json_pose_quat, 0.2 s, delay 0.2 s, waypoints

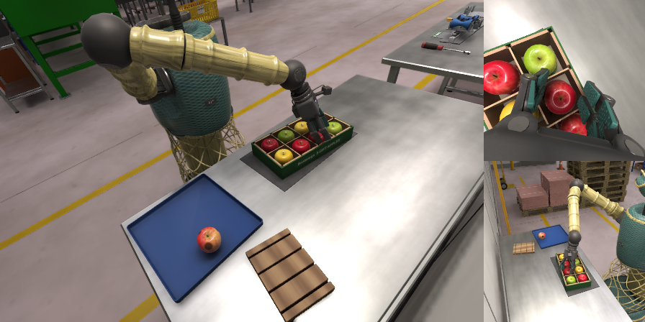R 710 170 76, 31 31 -90, 72 -69 0, 64. Camera 1171 -386 599, -67 33 -67, 55 82 -14
{"arm": {"position": [0.710, 0.170, 0.076], "rotation": [0.086, -0.896, -0.382, -0.208], "gripper": 0.064}}

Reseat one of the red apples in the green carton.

{"arm": {"gripper": 0.054}}
